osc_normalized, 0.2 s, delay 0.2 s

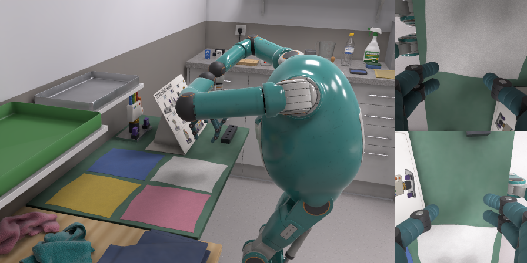R 358 -241 144, 1 -1 -100, -100 6 -1, 54, tips 0 -36 146, 12 35 147, -12 35 147. L 360 -46 140, -1 -1 -100, 100 -7 -1, 54, tips 0 36 146, 12 -35 147, -12 -35 147. Base. Camera 77 1512 776, 18 -91 -36, -98 -21 3

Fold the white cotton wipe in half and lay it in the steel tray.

[0.000, 0.000, 0.000, 0.000, 0.000, 0.000, 0.13, 0.000, 0.000, 0.000, 0.000, 0.000, 0.000, 0.000, 0.000, 0.000, 0.000, 0.000, 0.000, 0.000, 0.000, 0.000, 0.13, 0.000, 0.000, 0.000, 0.000, 0.000, 0.000, 0.000, 0.000, 0.000, 0.077, 0.188, -0.030]
